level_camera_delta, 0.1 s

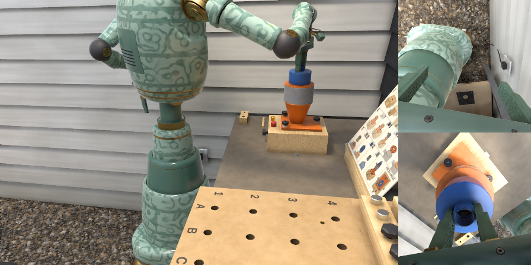R 403 334 1435, 0 100 2, -67 2 -74, 31. L -254 579 1719, 10 99 -5, 55 -1 84, 110. Base. Camera 1395, -1 39 92, 100 4 0

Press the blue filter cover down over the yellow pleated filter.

R500500500500500500469 L500500500 B500500500
